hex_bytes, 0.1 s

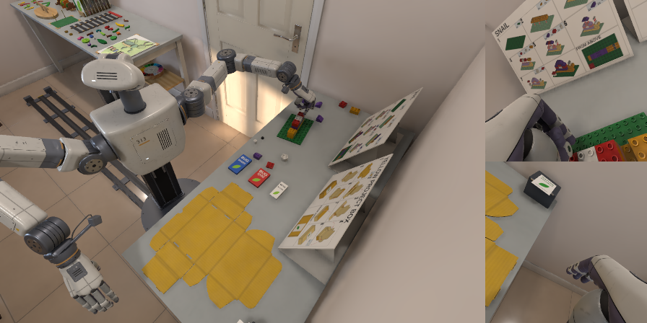R -420 800 190, 0 100 0, 66 0 -75, 96, tips 15 -12 123, 21 106 124, 4 106 125, -13 107 122, -28 104 102. L 286 830 970, 5 100 -5, -95 7 32, 0, tips 21 -44 81, 17 -47 124, 6 -44 75, -10 -40 67, -22 -38 60. Base. Camera 930, -2 78 63, 100 2 0

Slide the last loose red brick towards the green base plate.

80080080080080080000080080080080080080080080080080080080080080080071B72E8378827D46FEFFF800800800800800800800800800800800800800800800800800800
